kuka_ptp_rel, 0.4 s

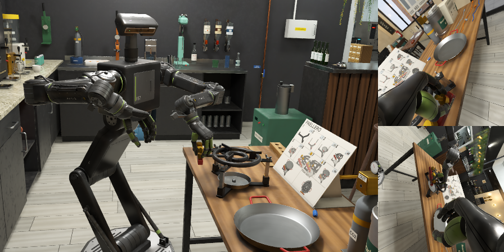R joints 69 96 -61 100 132 -67 -90, 404 -428 312, 42 2 -91, 15 98 9, 27, tips 15 26 125, 21 68 126, 4 68 125, -13 69 122, -27 70 109. L joints 78 7 -90 100 41 -91 90, 456 -80 171, 0 1 -100, -100 5 0, 18, tips 16 -27 124, 24 -59 125, 6 -61 125, -10 -40 65, -21 -40 59. Torso joints 457. Base. Camera 1130 -1421 734, -46 84 -28, 87 49 5

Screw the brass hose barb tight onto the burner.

R: PTP_REL {A1 -0.02, A2 -0.03, A3 -0.04, A4 -0.16, A5 0.06, A6 -0.05, A7 -0.14}
L: PTP_REL {A1 4.15, A2 10.21, A3 -3.24, A4 -0.49, A5 17.08, A6 32.57, A7 -46.07}
L: GRIP(1.5)
L: SET_thumb({thumb_x 0.2, thumb_y -6.5, thumb_z -2.5})
L: SET_index({index_x -0.9, index_y 4.7, index_z -2.4})
L: SET_middle({middle_x 0.4, middle_y 4.9, middle_z -2.8})
L: SET_ring({ring_x 0.0, ring_y 0.0, ring_z -2.7})
L: SET_little({little_x 0.8, little_y -1.1, little_z -2.2})
